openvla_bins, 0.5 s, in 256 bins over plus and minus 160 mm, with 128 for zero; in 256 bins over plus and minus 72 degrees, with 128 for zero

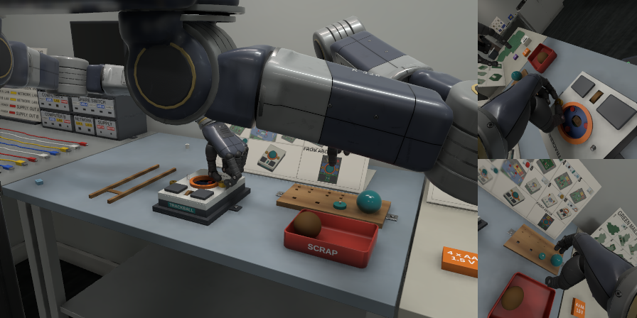R 193 -12 758, -1 95 32, 47 -28 84, 63, tips 15 8 124, 24 85 125, 7 86 126, -10 40 66, -21 40 59. L -34 58 873, -1 95 32, -70 -23 67, 5, tips 17 -32 106, 18 -60 107, 6 -44 66, -10 -41 59, -21 -40 54. Base. Camera 382, 0 -95 -32

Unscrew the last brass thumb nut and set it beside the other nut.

128 128 128 128 128 128 167 128 128 128 128 128 128 128 128 128 128 128 128 128 128 128 126 128 129 128 61 106 0 128 127 128 128 128 128 128 127 126 128 127 127 128 127 126 128 128 128
